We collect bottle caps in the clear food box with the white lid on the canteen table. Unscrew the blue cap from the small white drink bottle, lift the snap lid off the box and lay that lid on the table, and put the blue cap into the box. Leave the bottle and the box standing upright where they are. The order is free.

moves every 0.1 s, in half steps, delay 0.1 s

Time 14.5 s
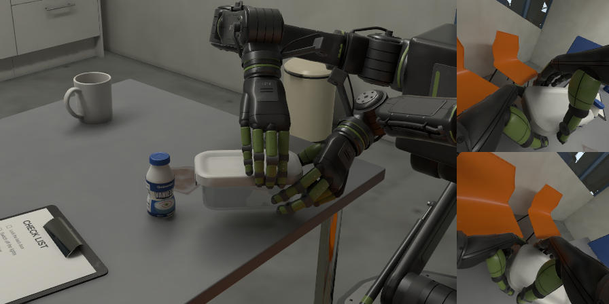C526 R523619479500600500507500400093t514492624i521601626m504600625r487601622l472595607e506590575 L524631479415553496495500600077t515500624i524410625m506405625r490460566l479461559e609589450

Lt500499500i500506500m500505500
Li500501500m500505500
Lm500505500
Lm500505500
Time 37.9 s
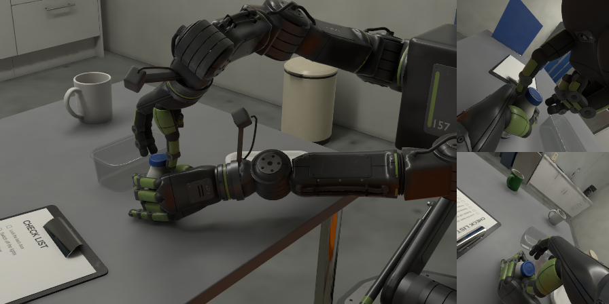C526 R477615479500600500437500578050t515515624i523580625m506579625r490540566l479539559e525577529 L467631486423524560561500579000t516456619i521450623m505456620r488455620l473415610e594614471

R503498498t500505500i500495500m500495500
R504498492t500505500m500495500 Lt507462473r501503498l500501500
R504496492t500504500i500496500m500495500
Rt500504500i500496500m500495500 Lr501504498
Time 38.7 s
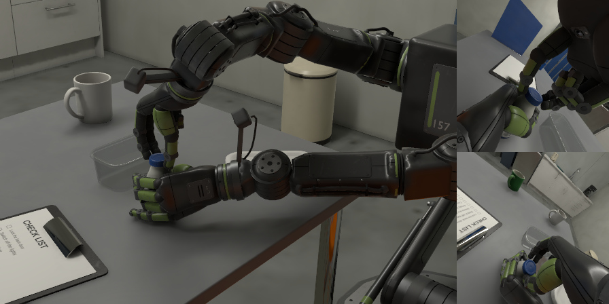C526 R477615478500600500437500578031t515523624i523570625m506567626r490540566l479539559e526578527 L467631486424524560562500579000t516456619i521450623m505456620r489455619l473416610e594614471

R503498501i500496500m500499500 Lt507463474r500503498l500501500
Ri500496500
R503498501500480500500i500496500
R504498499500454500500t500505500i500499500m500497499e471472558
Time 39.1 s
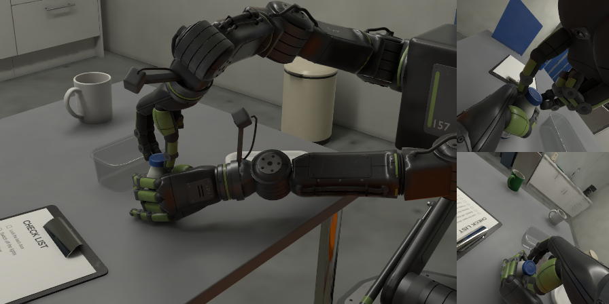C526 R477615478500600500433500574030t515521624i524566625m506566626r490540566l479539559e525577529 L467631485423524560561500579000t516456619i521450623m505456620r488456618l472417610e594614471

R503496501500426500500t503530491i498487496m500485494r500500498l500500499
R504496499500404500500t506550476i497476490m499476488r500500497l500500497 Lt507463475i498530480r501501500
R504496499497394499500t507556464i496468484m499472483r500500497
R504496499497392499500t503555465r500500497l501501497e462502608 Lt507462475i497532480m500508496
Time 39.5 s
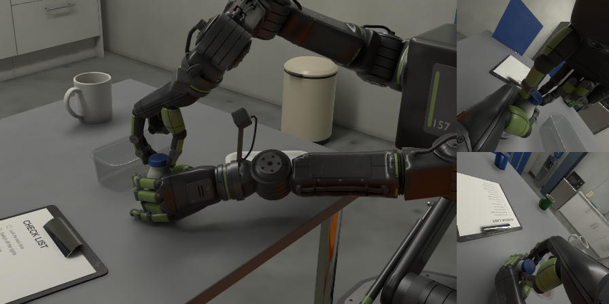C526 R477616478500600501402500517023t523526624i524566625m506561624r490540563l479539557e516572550 L467631485423524560561500579000t516455619i521450623m505455620r489457618l472417610e594614471

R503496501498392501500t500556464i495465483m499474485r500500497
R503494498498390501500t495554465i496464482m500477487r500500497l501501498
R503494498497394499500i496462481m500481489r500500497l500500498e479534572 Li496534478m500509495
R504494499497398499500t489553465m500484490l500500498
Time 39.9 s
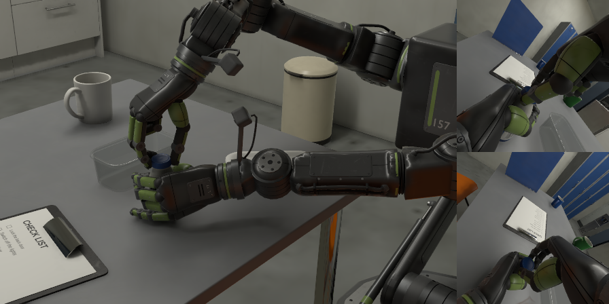C526 R477616478500600501418500442017t531529623i522568626m505554622r490540560l479540554e509577568 L467631486423524559561500579000t516454619i521449624m505457621r489457618l472417610e594614471

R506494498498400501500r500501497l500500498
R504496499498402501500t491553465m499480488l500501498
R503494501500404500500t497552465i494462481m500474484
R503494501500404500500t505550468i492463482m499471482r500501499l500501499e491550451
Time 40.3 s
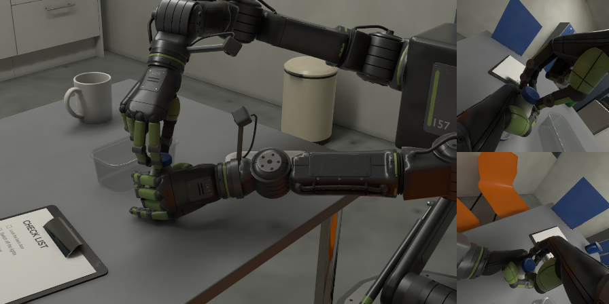C526 R477616478499600500470500405019t509531622i527567626m506562625r490541557l479541552e507583572 L467631487423524559561500579000t516454619i522449624m505457620r489457618l472417610e594615471

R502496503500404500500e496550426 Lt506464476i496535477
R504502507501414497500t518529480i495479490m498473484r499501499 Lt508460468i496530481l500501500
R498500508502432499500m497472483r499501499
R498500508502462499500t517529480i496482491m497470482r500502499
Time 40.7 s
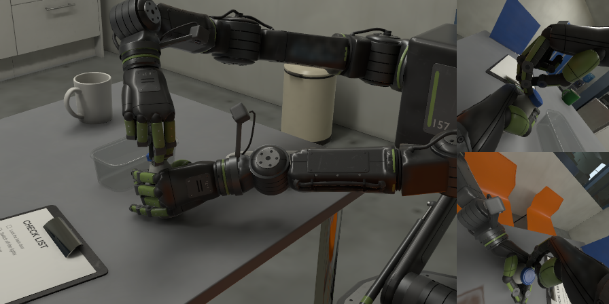C526 R478615477499600499535499406000t507557612i522547620m507559625r490542556l478541551e507591559 L467631488424526560562501578000t516453618i522449624m505457620r489457618l473417610e594614472

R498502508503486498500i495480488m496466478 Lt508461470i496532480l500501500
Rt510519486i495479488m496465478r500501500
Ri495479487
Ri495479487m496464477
